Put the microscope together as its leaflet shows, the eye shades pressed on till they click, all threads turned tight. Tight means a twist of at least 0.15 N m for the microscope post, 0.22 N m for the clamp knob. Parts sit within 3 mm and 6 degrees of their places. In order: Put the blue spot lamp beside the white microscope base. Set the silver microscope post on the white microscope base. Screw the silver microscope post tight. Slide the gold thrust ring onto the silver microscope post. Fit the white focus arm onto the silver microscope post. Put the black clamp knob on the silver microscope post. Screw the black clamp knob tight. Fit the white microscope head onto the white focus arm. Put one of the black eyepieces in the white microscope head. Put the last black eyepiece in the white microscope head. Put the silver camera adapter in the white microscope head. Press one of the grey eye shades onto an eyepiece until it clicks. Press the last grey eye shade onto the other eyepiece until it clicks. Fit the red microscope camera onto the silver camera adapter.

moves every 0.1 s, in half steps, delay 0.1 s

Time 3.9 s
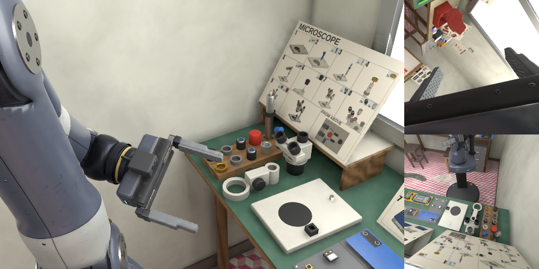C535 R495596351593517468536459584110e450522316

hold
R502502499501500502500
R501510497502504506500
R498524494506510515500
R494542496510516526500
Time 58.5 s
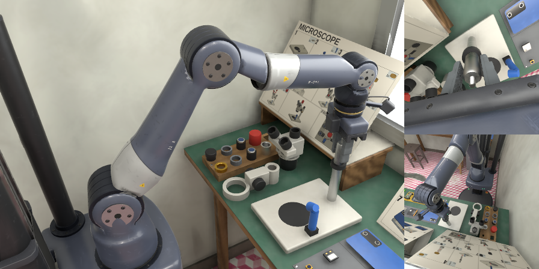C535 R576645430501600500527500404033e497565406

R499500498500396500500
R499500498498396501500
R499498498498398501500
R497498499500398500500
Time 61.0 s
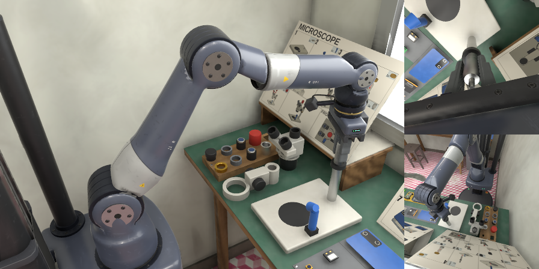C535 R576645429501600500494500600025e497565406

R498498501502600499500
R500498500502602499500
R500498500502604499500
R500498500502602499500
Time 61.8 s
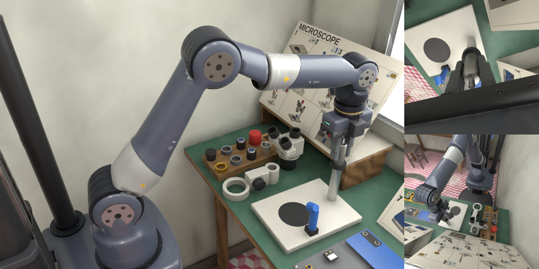C535 R576646430501600500593500537025e497565406

R497498499501534497500
R497498499501534497500
R497498499501534497500
R497498499501534497500
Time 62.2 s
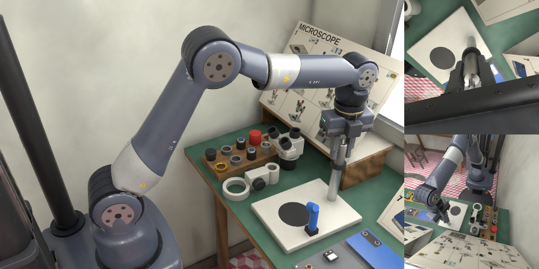C535 R576646430500600500599500511025e497565406

R497498499501534497500
R497498499501534497500
R497498499501534497500
R497498499501536497500
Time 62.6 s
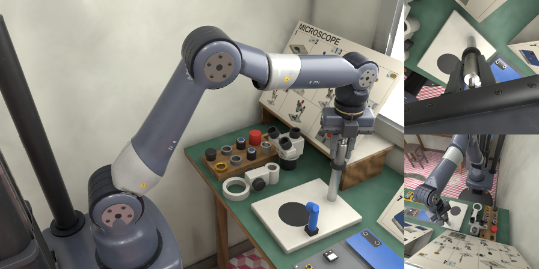C535 R576646430500600500599500485025e497565406

R497498499501558497500
R497498499501584497500
R497498499501598497500
R497498499501602497500
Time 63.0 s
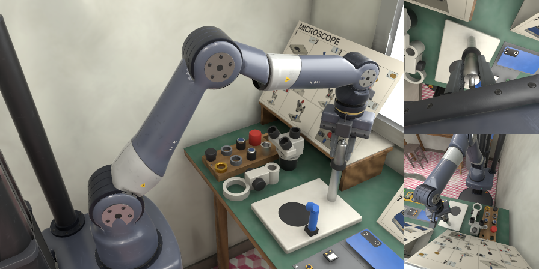C535 R577646430500600500583500444025e498565406

R496498500501602497500
R496498500501602497500
R496498500501602497500
R496498500501604497500
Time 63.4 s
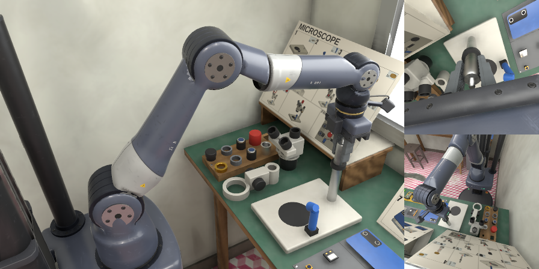C535 R577646430500600500520500402025e498565406

R496498500499604498500
R496498501499602498500
R496498501499602498500
R496498501499602498500
